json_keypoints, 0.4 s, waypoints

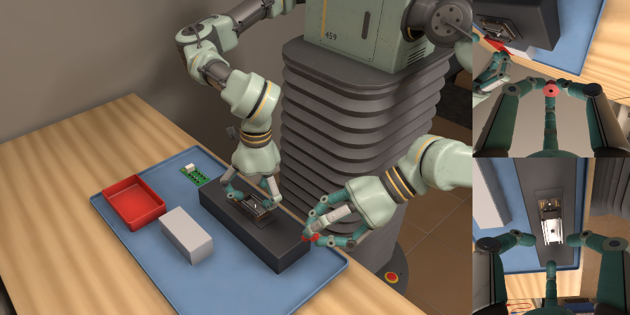R 471 95 120, 0 0 -100, -81 59 0, 52, tips 0 -34 135, 29 17 135, -29 17 135. L 477 263 153, 64 -45 -62, -19 68 -70, 21, tips 0 17 146, 16 -9 146, -16 -12 147. Base. Camera 882 572 725, -47 -62 -62, -77 63 -4
{"right": {"points": [470.9, 95.8, 239.6, 500.0, 74.1, 119.7, 442.0, 116.4, 119.5], "thumb": [0.0, -34.2, 134.8], "index": [29.3, 17.2, 135.1], "middle": [-28.9, 16.8, 134.7]}, "left": {"points": [399.6, 317.2, 227.4, 472.6, 276.9, 138.7, 480.6, 248.7, 167.7], "thumb": [0.0, 17.4, 146.0], "index": [16.1, -9.1, 146.0], "middle": [-16.1, -11.7, 146.6]}, "base": [0.0, 0.0, 0.000]}

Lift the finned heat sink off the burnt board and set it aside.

{"right": {"points": [470.4, 92.5, 196.2, 499.6, 71.9, 76.1, 441.1, 113.9, 76.3], "thumb": [0.0, -34.3, 135.1], "index": [29.5, 17.4, 135.2], "middle": [-29.1, 17.0, 134.8]}, "left": {"points": [399.2, 315.4, 228.2, 473.7, 269.7, 145.0, 478.7, 252.2, 163.0], "thumb": [0.0, 8.8, 142.1], "index": [4.5, -4.9, 140.7], "middle": [-1.2, -3.6, 139.0]}, "base": [0.1, -0.1, 0.000]}
